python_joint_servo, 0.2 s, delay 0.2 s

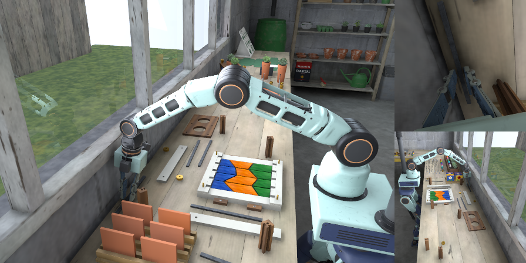R joints -11 61 -15 63 17 48 83, 714 37 27, 16 1 -99, -99 -1 -16, 21. Torso joints 385. Base. Camera 246 835 708, 23 -87 -43, -96 -26 1
arm.servo_j([-0.186, 1.069, -0.259, 1.102, 0.299, 0.844, 1.454])
arm.gripper.move(0.021)
torso.move(0.385)
base.move(0.000, 0.000, 0.000)

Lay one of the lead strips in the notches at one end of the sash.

arm.servo_j([-0.186, 1.072, -0.258, 1.102, 0.300, 0.839, 1.453])
arm.gripper.move(0.000)
